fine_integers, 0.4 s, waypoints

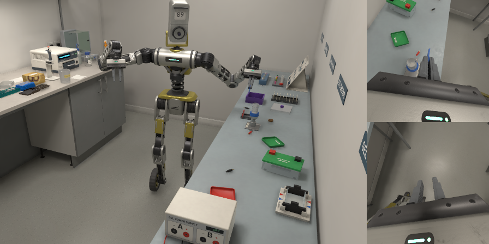R 475 -254 314, 39 20 -90, 45 -89 0, 24. L 190 532 269, 74 -6 -67, -8 -100 0, 3. Base. Camera 2084 518 833, -89 -20 -41, -23 97 3
47525,-25392,31444,-28803,-6915,-6681,2397,18976,53155,26875,28403,-1128,12619,337,0,0,0

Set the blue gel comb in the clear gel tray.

47570,-25366,31440,-28801,-6915,-6672,2397,19017,53151,26871,28410,-1122,12614,0,11028,136,125
